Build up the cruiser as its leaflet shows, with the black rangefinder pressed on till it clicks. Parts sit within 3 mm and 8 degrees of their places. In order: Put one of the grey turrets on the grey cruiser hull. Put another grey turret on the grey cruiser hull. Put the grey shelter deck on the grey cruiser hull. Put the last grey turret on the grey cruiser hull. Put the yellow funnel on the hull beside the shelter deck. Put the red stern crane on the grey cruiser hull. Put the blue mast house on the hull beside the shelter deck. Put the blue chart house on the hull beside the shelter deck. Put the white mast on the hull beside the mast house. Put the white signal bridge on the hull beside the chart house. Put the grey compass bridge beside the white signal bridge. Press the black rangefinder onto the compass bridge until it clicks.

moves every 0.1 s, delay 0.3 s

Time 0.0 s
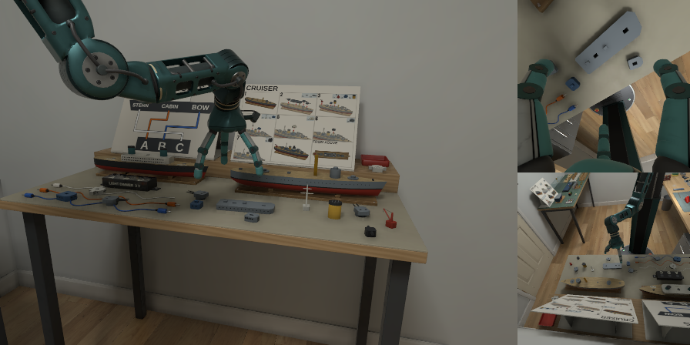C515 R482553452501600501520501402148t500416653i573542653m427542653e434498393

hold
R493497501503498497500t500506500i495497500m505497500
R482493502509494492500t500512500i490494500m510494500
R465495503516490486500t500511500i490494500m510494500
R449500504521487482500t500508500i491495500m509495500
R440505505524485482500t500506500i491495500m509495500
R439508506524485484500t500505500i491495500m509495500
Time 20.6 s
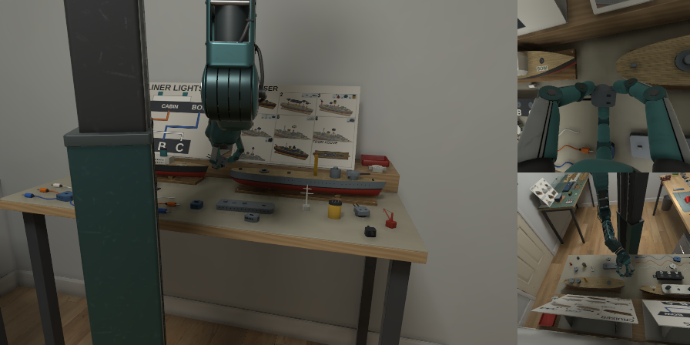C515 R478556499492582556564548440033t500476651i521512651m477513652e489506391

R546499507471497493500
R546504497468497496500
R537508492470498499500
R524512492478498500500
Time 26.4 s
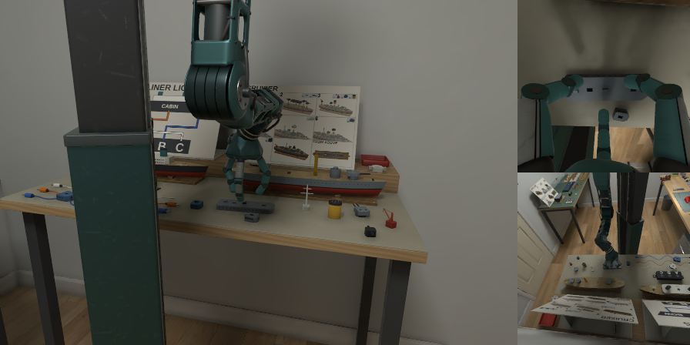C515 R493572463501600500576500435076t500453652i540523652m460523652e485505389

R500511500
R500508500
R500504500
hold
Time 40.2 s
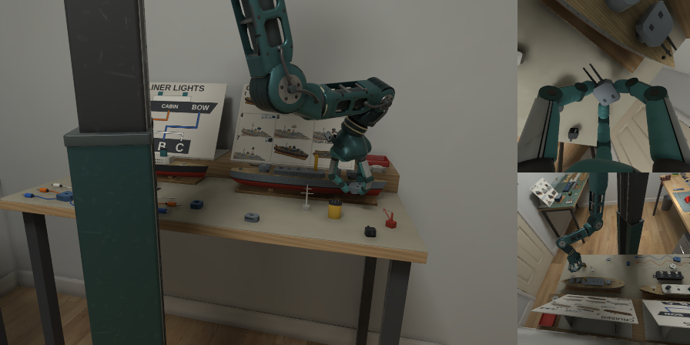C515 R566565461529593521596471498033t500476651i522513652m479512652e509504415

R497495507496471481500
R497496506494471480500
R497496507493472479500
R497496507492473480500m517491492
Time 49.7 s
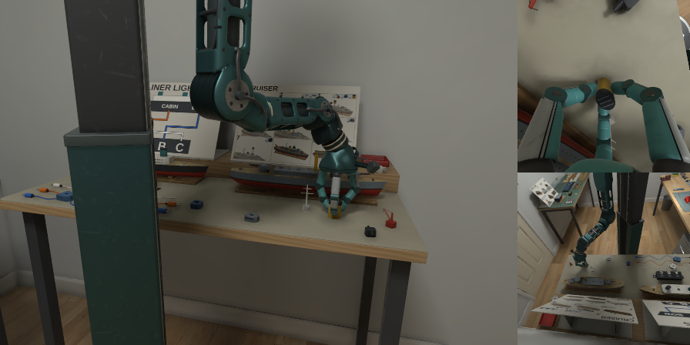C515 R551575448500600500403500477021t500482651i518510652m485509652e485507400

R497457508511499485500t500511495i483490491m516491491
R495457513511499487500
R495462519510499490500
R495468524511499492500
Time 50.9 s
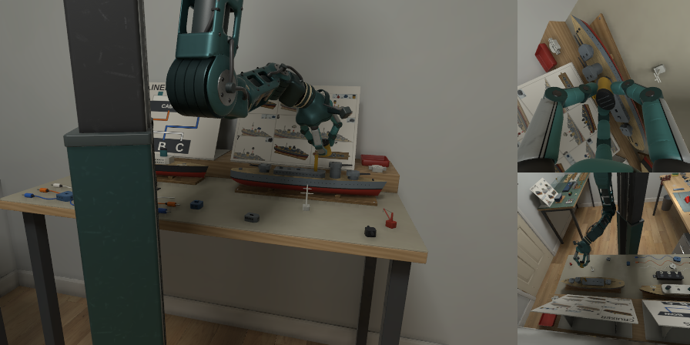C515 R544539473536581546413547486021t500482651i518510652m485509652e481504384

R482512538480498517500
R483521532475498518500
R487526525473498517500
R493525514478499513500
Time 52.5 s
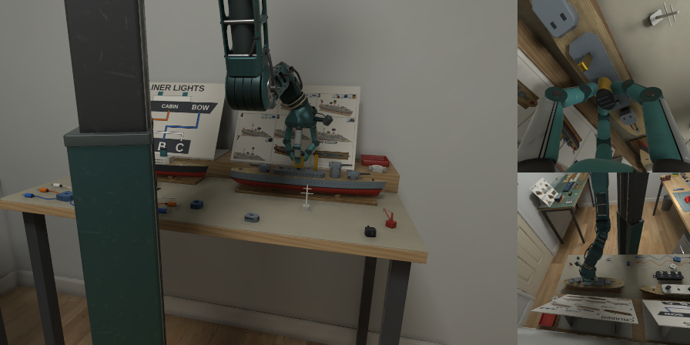C515 R532555495500600502404500471021t500482651i518510652m485509652e497504426

R500504500m516492491
Rm517493491
R500501500m517493491
Rm517493491
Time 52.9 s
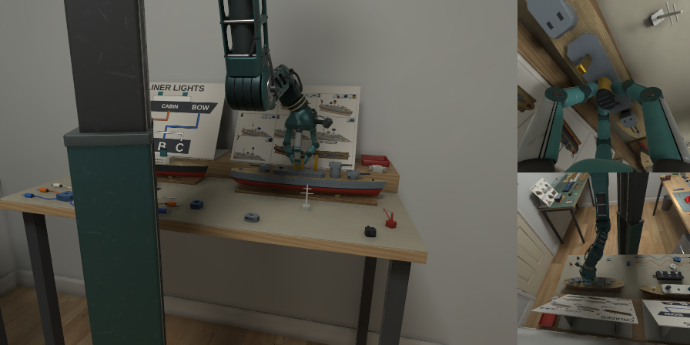C515 R532557495500600502404500471021t500482651i518510652m485509652e497504426

Rm517493491
Rt500509496i487492493m513494493
Rt500503499i495497498m504498498
Rt500499500i501500500m499500500
Rt500499500
Rt500498500i501501500m499501500
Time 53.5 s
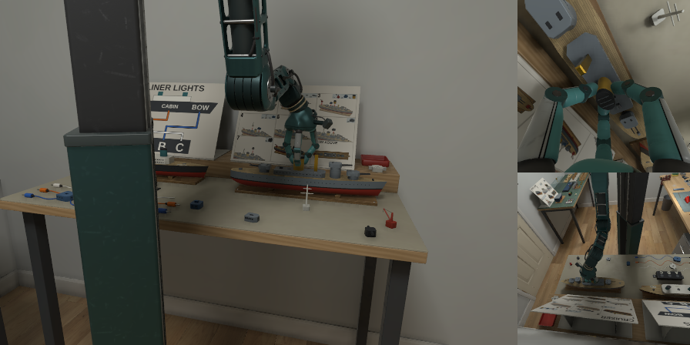C515 R532557495500600502404500471021t500482652i518510652m485509652e497504426

Rt500498500i502501500m498501500
Rt500494500i505503500m494504500
Rt500492500i507504500m492505500
Ri504502500
hold
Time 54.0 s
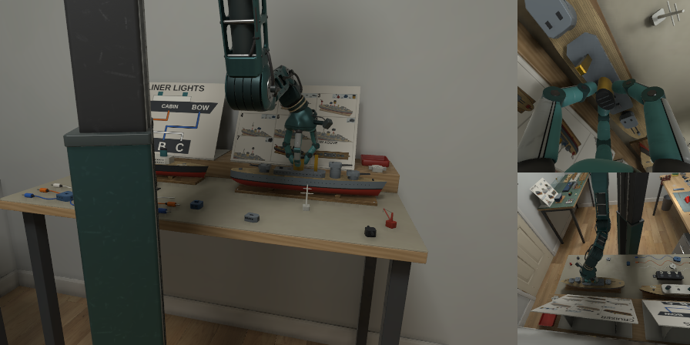C515 R532557495500600502404500471027t500479652i520512652m482510652e497504426

R500498500
R500487500t500499501
R502475497501501499500
R511470485507503496500
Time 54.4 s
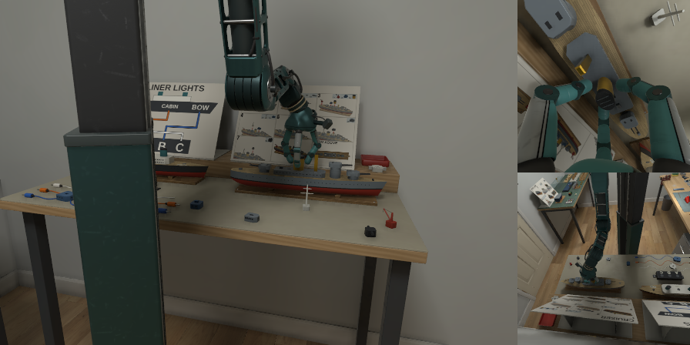C515 R532557495500600502404500471041t500472652i525515652m475514652e497504426

R522474471514506492500
R531484459520509487500
R535494452524512482500
R535501451523513480500
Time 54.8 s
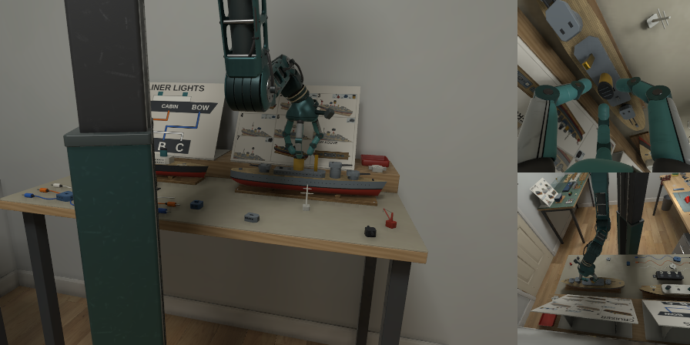C515 R536547492504599509404506475042t500471653i525515652m475515652e495506418

R534504454519513480500
R533508457512513484500
R533511459505513490500
R535513459497513498500
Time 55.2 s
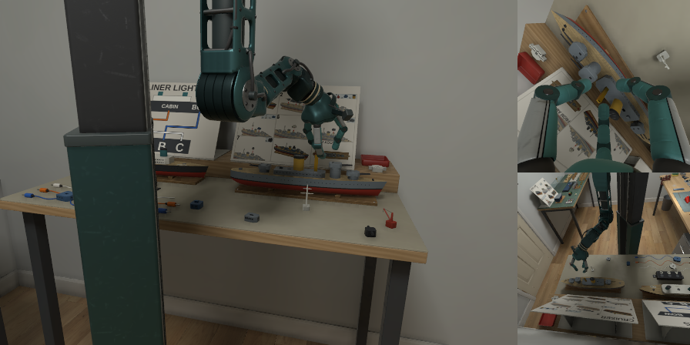C515 R551544472532587537406535498042t500471653i525515652m475515652e483506392

R536514459491514506500
R536518460488514515500
R535523462486513522500
R532529467486512527500
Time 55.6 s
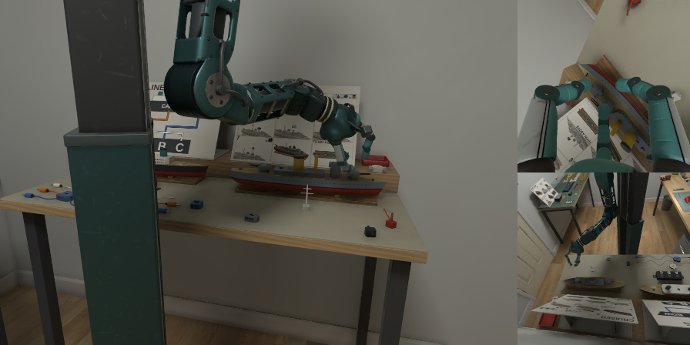C515 R566548454547582532412544517042t500471653i525515652m475515652e478505393

R526532474488512529500
R516529485491509523500
R507522494494506515500
R501512498497503508500
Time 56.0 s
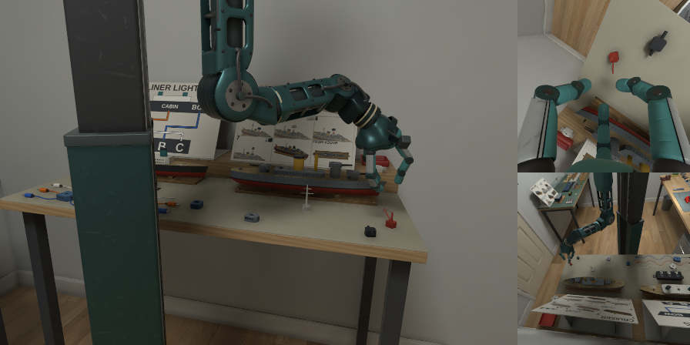C515 R580560438520598508406517529042t500471653i525515652m475515652e497507408

hold
hold
hold
hold
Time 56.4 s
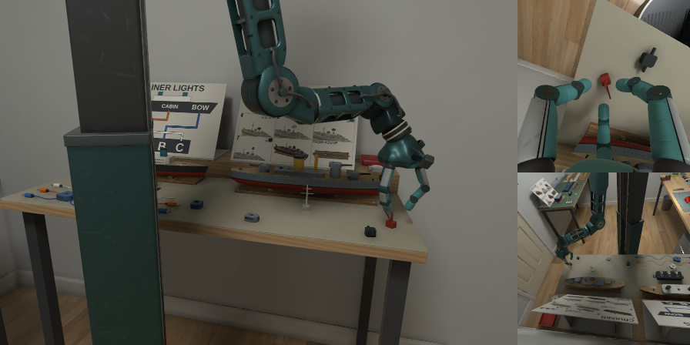C515 R582568435499600500406499535042t500471653i525515652m475515652e507505413

hold
hold
hold
R500500500
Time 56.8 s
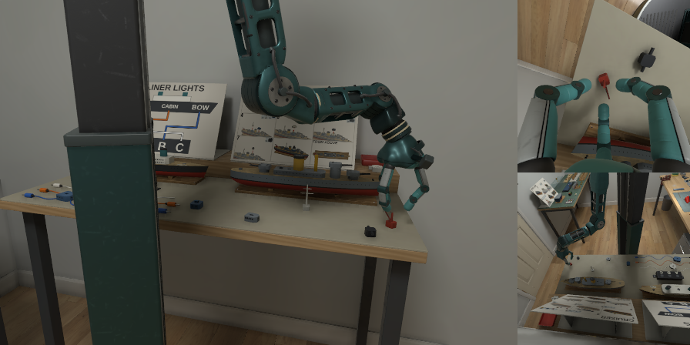C515 R582568435500600500406500535042t500471653i525515652m475515652e507505413

hold
hold
R501504501500502500500
R501509501500503500500
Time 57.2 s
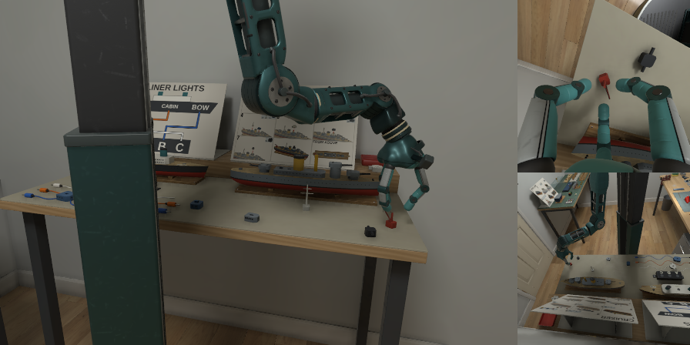C515 R582568435500600500406500535042t500471653i525515652m475515652e507505413

R500513501
R499515500
R500516500
R500516499
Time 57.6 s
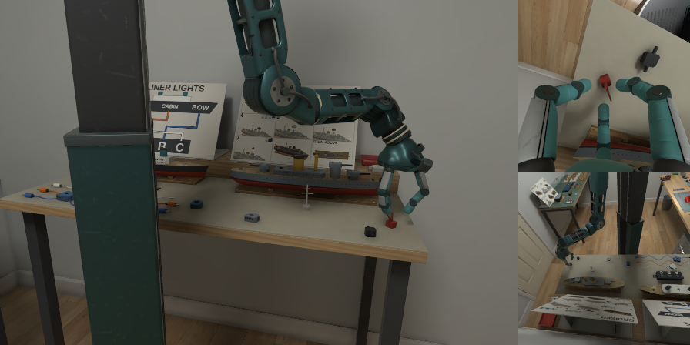C515 R583571436500600500407500538042t500471653i525515652m475515652e508505413

R500513499
R500510500
hold
hold
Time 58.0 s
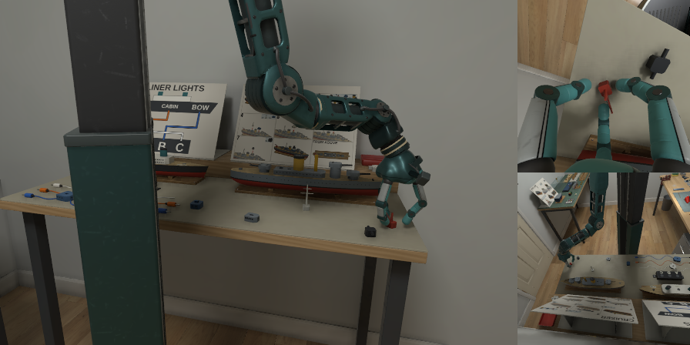C515 R582578435500600500407500538042t500471653i525515652m475515652e509505414

hold
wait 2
R499500499
hold
hold
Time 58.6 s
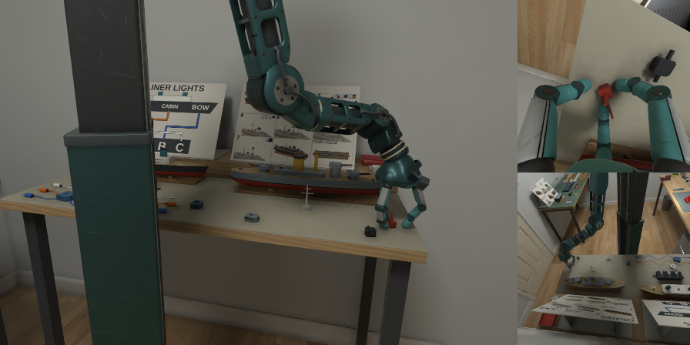C515 R583579436500600500407500538042t500471653i525515652m475515652e509505414

hold
Rt500506500i496498500m505497500
Rt500512500i491495500m510494500
Rt500513500i490494500m510494500
Rt500506500i491495500m506496500
Rt500504500i496498500m505497500
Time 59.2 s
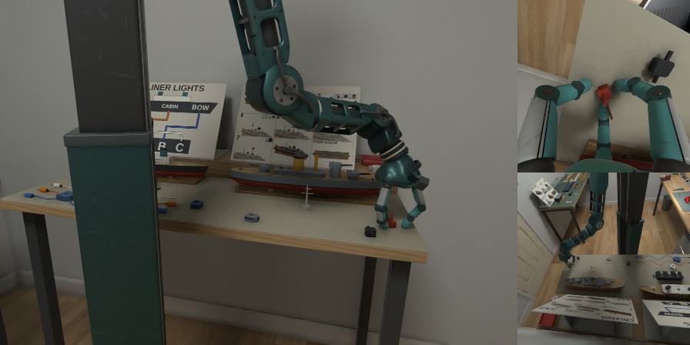C515 R582579435500600500407500538037t500474653i523513652m477513653e509505414

Rt500504498i497498498m504498498
Rt500509496i491495495m510494495
Rt500514493i484491491m516491490
R500493500500500498500t500514493i483490490m518490490
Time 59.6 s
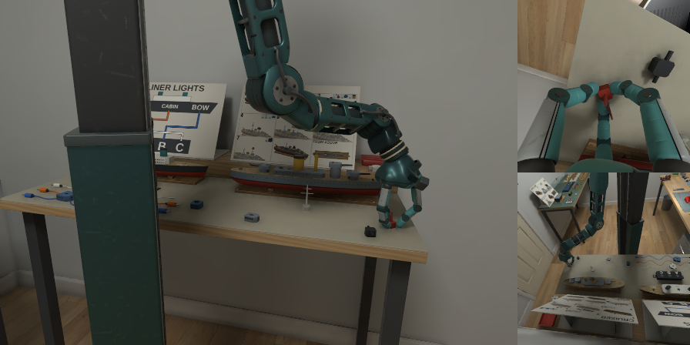C515 R582579435500600500407500538020t500483653i516509653m484509653e509505414

R499481500501499495500t500514493m517490490
R494467505504497489500
R486456513507494481500
R477453523510492476500
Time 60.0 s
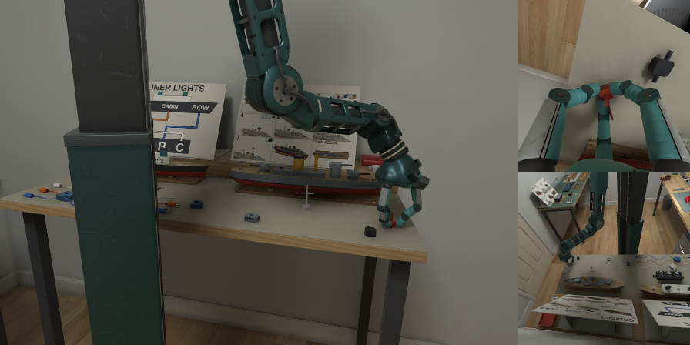C515 R582577435502600500407502537017t500485652i515509652m486508652e506505413

R469458531513491474500
R464467537515490476500
R461474540515488480500
R459480541514488487500
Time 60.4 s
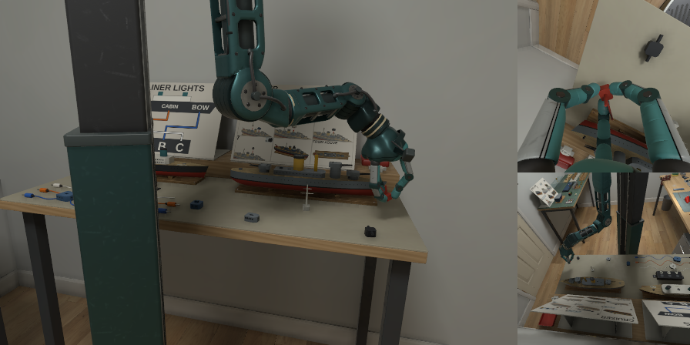C515 R576558443530594513408525530017t500485652i515509652m486508652e486507401

R458484541512488494500
R457488540509487499500
R455491540506487503500
R452494539505487505500
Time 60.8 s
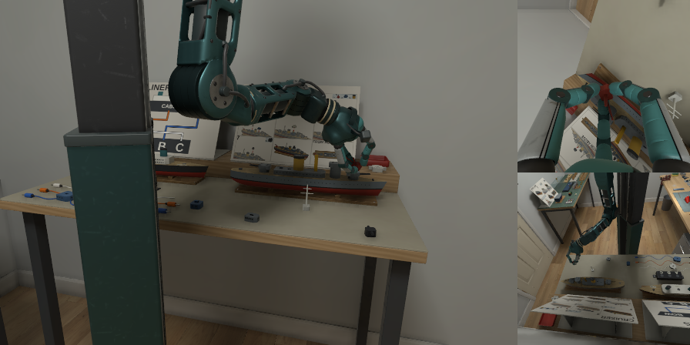C515 R559547460548579538412542523017t500485652i515509652m486508652e480505387

R451495538505486506500
R450498536503486507500
R449501535501487507500
R448504533497488508500
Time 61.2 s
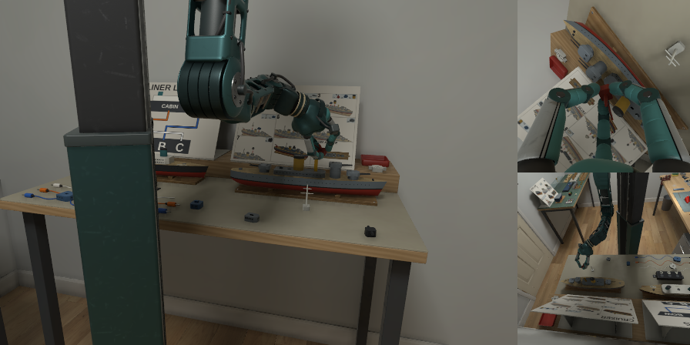C515 R539543477537577553408538510017t500485652i515509652m486508652e486505385

R447507532491488509500
R447510532484488510500
R447514530477488509500
R450519527472489507500
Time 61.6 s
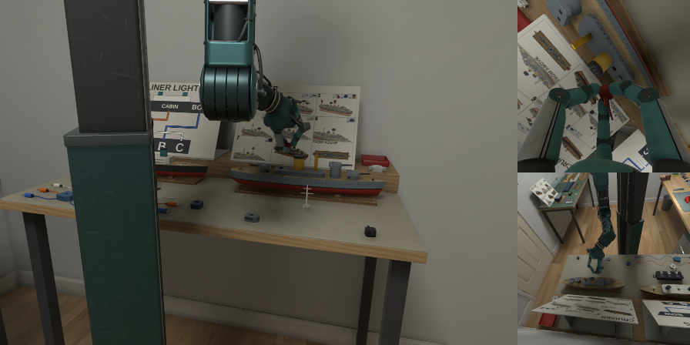C515 R517544491519581556404528492017t500485652i515509652m486508652e491506394

R456525523469489504500
R468526516473491502500
R484524508480494501500
R495517502488497500500
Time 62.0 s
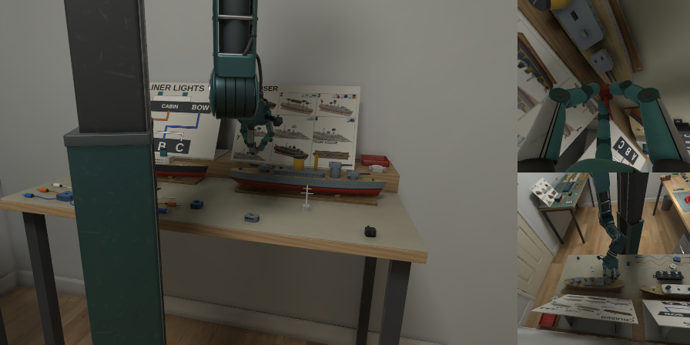C515 R494552503502597526405510470017t500485652i515509652m486508652e487505422

R500507500
hold
hold
R500502500501498500500
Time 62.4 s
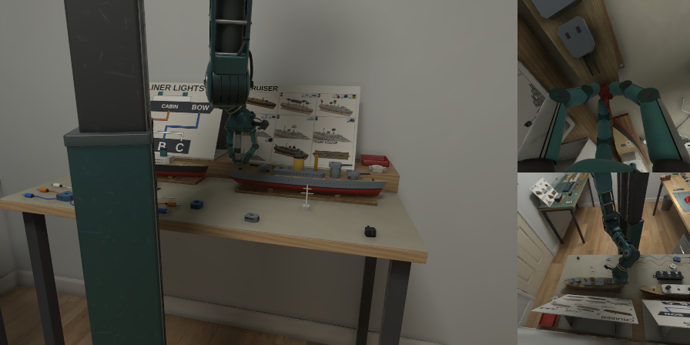C515 R488561505501600499408500461017t500485652i515509652m486508652e484502434

R500504501501496500500
R500504500
R500503500500499500500
R500503500
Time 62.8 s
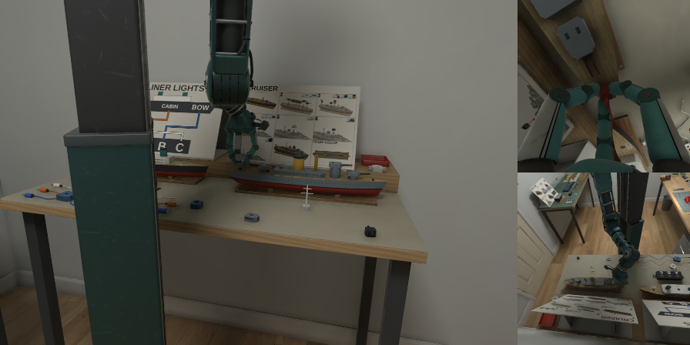C515 R488561505500600500409501459017t500485652i515509652m486508652e485502433

R500503500
R500504500
R500506500
hold
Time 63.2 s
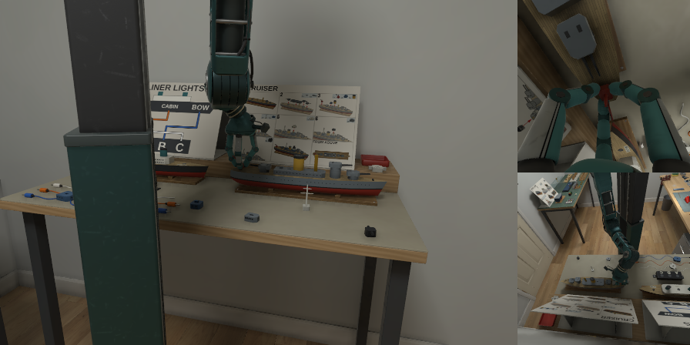C515 R488562505500600501409501458017t500485652i515509652m486508652e485502433

hold
R500503501i484489490m516491491
R500502502i484489490
R499502501i484489490
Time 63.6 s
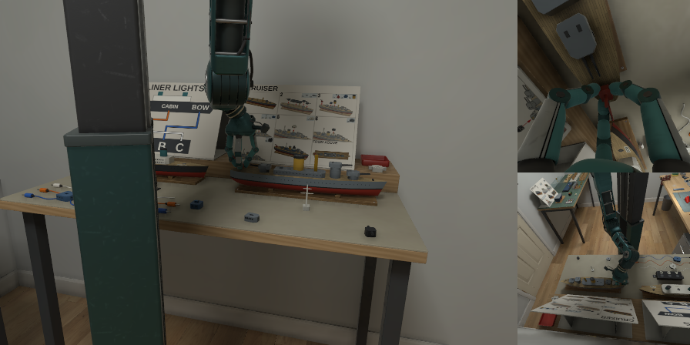C515 R488563505501600501409501458016t500485652i515509652m486508652e485502433

Ri484489491
R498500499i484489490
R498500498i484489490
R499500498i484489491
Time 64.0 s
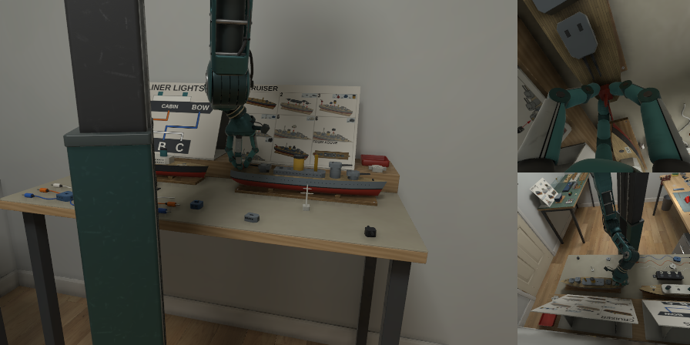C515 R488563506501600500409501458016t500485652i515509652m486508652e485502433

R500500498i484489491
R501500498i484489491
Ri484489491
R501500499i484489490
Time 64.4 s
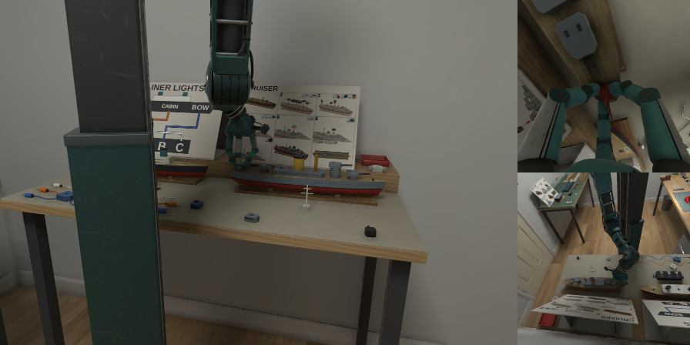C515 R488563506500600501409501458017t500485652i515509652m486508652e485502433

R501501500i484489490
Ri484489490
R499500501i484489490
R499501500i484489490
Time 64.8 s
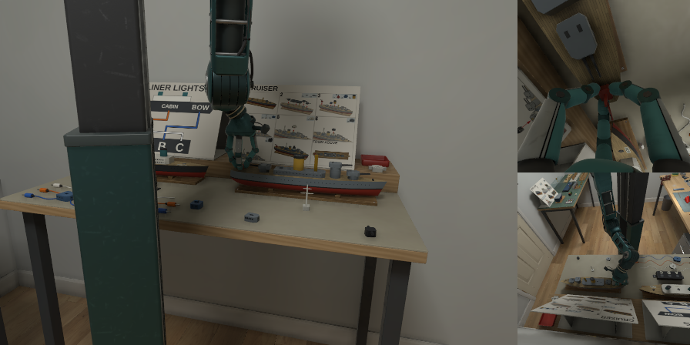C515 R488563506500600501410501457017t500485652i515509652m486508652e485502433

R499502499i484489490
R500502499i484489490
Ri484489490
Ri484489490
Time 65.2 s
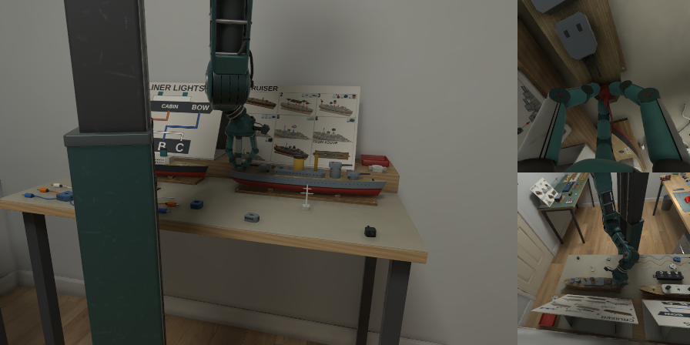C515 R488564506500600501409501458017t500485652i515509652m486508652e485502433

Ri485489490
Rt500511495i488491493m512493494
Rt500504498i496497498m504497498
Rt500499500i501500500m499500500
Rt500499500
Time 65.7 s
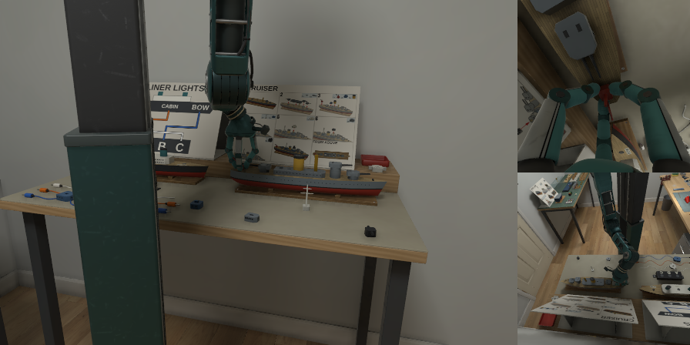C515 R488564506500600501409501458017t500485652i515509652m486508652e485502433

Rt500498500i501501500m499501500
Rt500498500i502501500m498501500
Rt500493500i505503500m495503500
Rt500486500i512507500m488507500
Rt500484500i513508500m487508500
Rt500487500i512507500m488507500
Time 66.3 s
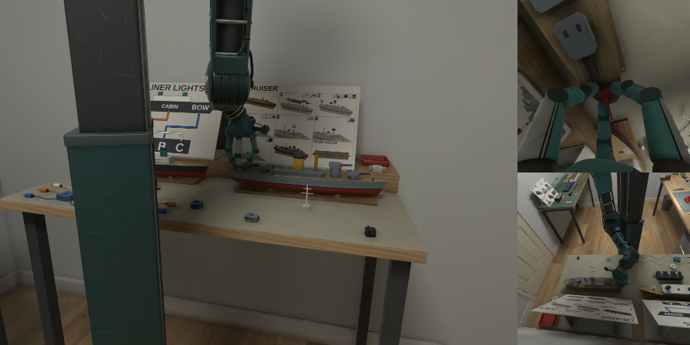C515 R488564506500600501409501458022t500482652i517510652m483510652e485502433

R500498500t500492500i508505501
R500487500t500501500i499500500m501500500
R498476499502500500500t500510498i489494497m511494497
R490473493508500500500t500516496i481489494m518489494
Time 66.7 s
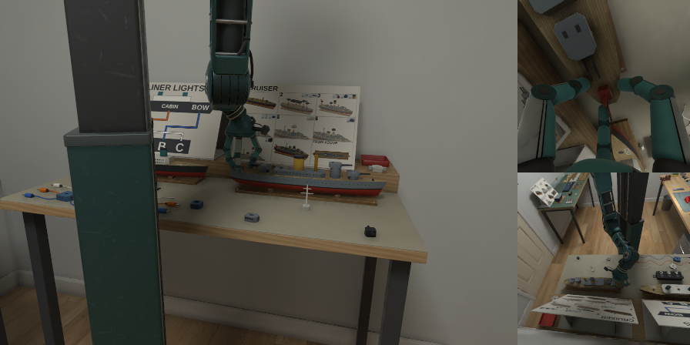C515 R488564505500600501409501458053t500465652i531518652m470517652e485502433

R481478485515501501500t500501501i500500501m500500501
R475493476524502504500t500498501i503501502m497501502
R474506470531502506500t500494503i507504504m492504504
R477511468531501508500t500498501
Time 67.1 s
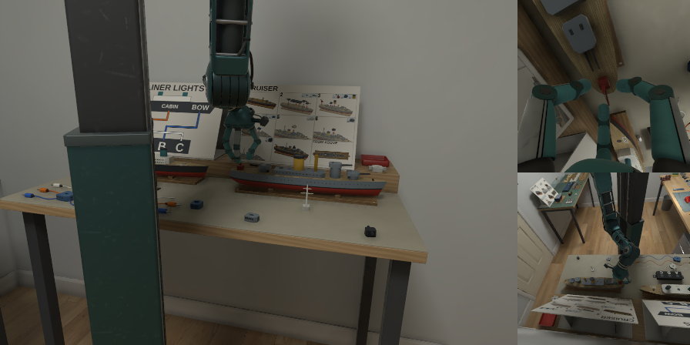C515 R485555504500600509409504458029t500476650i519511649m481511648e485504425

R480511469526501510500
R484512471518500510500
R485512473509500509500
R486512473499501506500
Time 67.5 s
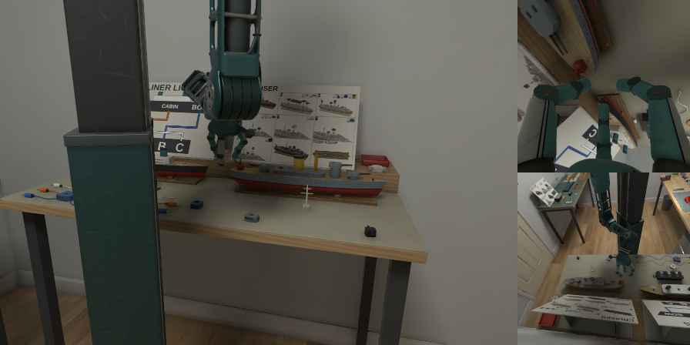C515 R474556492492587549408512464044t500470653i526515653m474515652e495507397

R486512473490501503500
R486512471480501500500
R487513469473501497500
R487515470469501493500
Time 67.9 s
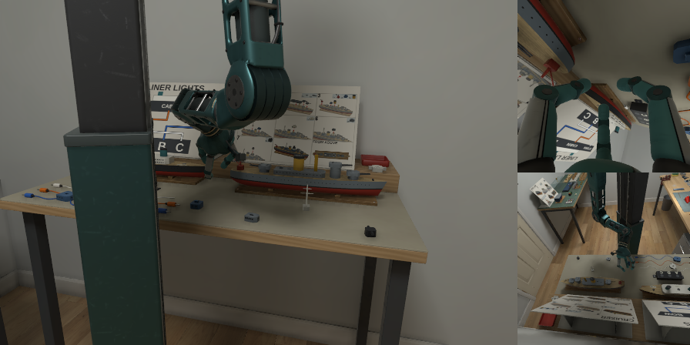C515 R468561480484581556406506466044t500470652i527515653m474515653e502505391

R488517473469501490500
R491517481475501491500
R494515489482501493500
R498509495491501496500
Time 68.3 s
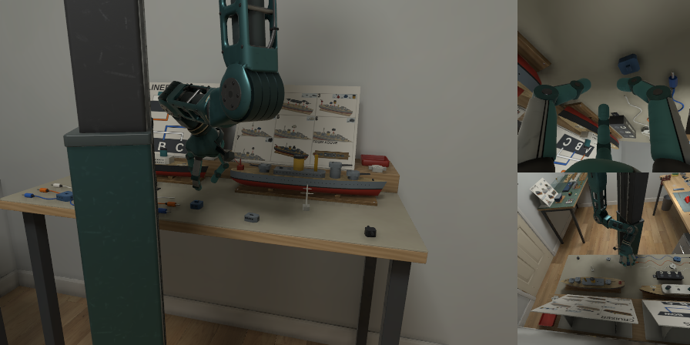C515 R462568466491597522406499467045t500470652i527515653m474515653e494507401

hold
R501500499499500500500
hold
hold
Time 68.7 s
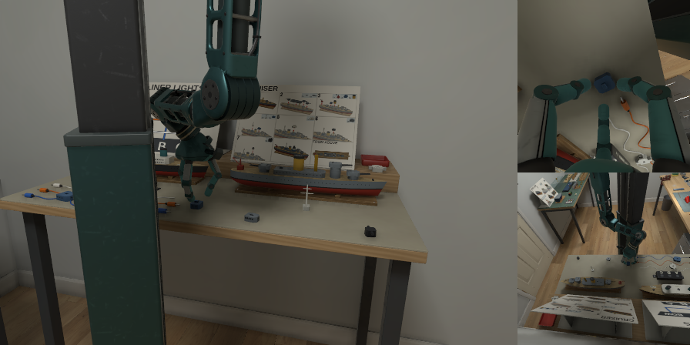C515 R461573461500600501405501469045t500470652i527515653m474515653e488507407

R500503500500501500500t500497500i502501500m498501500
R500506500t500496500i503502500m497502500
R500510500500501500500
R501512500
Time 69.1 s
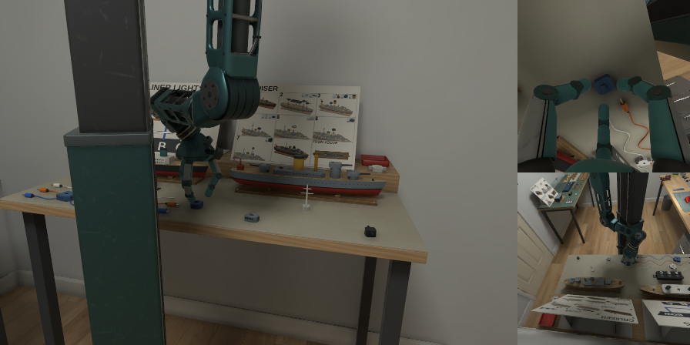C515 R461573461500600500405500469045t500470652i527515653m474515653e488507407

R500511500
R500508500
R500504500
R500501500
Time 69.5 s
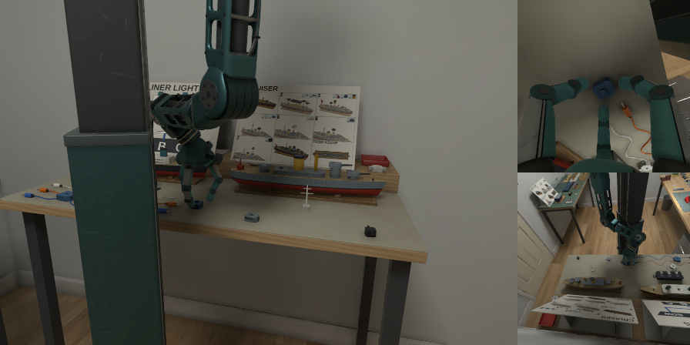C515 R461577461500600500405500470052t500466652i530517653m471517653e487507408

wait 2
Rt500506500i494497500m505497500
Rt500511500i489494500m510494500
Rt500512500i488493500m511494500
Rt500512500i489493500m511494500
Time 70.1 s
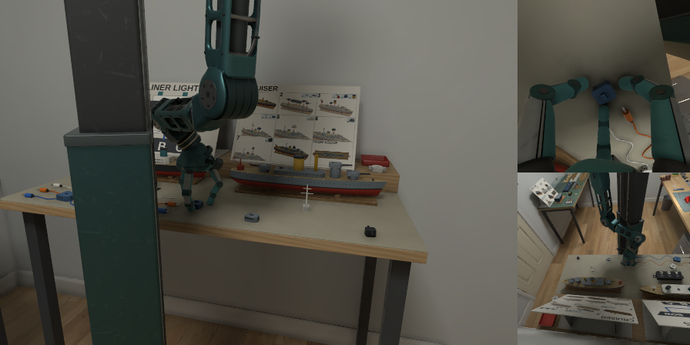C515 R461579461500600500405500470051t500466652i530517653m471517653e487507408

Rt500503499i495497498m505497498
Rt500507495i489494493m511493493
Rt500513493i483490489m518490489
Rt500514493
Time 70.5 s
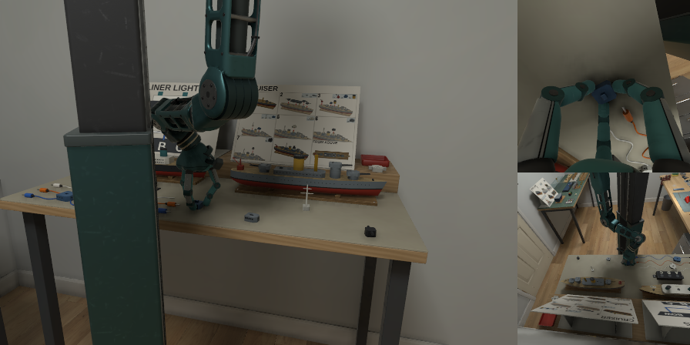C515 R461579461500600500405500470030t500477654i520511654m479512654e487507408

R500493501502500501500i490494495
R502481501505500502500t500514494i497498499m516490491
R509472509511500504500m516489491
R520470524519500507500i497498499m516488491
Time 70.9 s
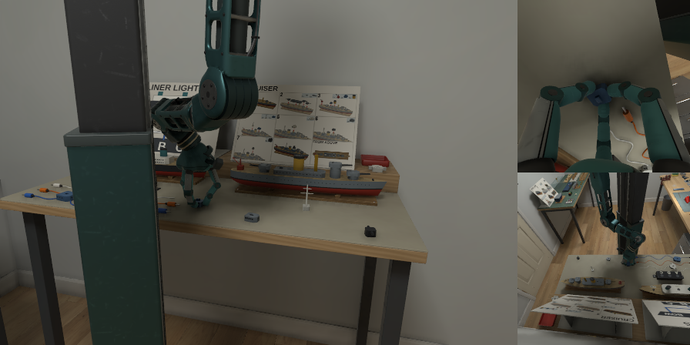C515 R461579461500600500405500470022t500477652i511506648m481511652e488507408

R529472534526501507500m516488491
R534477538530501504500m515488491
R536481539529501500500m515487491
R537484537524502496500m515487491
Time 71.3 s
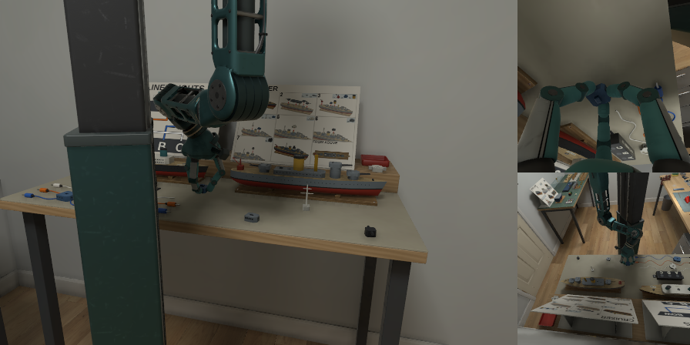C515 R466567469492597521405499470023t500477652i512507649m481511652e496507398

R539486536514503493500i497498499m515486491
R543487534502503491500t499514494i497498499m514486491
R548488531490503492500t499514494m514485491
R552490526479502493500t499514494i498498499m514485491
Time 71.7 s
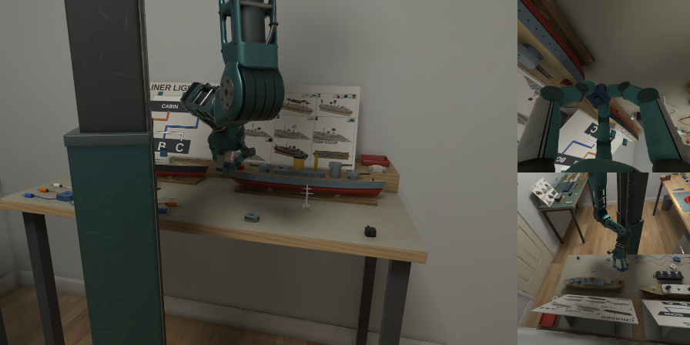C515 R482559486494583555404511473023t500477652i512507649m481511652e497506391

R554493519472501496500t499514494i498498499m514485491
R552497511468501500500t499514494i498498499m514485491
R543502504471501503500t499514494i499498500m514484491
R527508500479500504500t499514494i499498500m513484491
